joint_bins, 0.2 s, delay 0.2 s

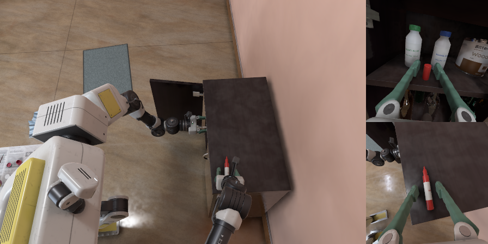R joints 131 -4 -85 63 -59 3 72, 705 197 242, 7 57 -82, 99 -11 0, 50. L joints 66 47 -82 54 63 2 81, 717 549 23, 100 -1 0, -1 -100 0, 40. Torso joints 86. Camera 548 -185 1391, -1 48 -88, 100 -4 -4

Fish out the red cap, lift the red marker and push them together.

128 128 128 128 128 128 128 102 128 129 128 129 128 128 127 70 128
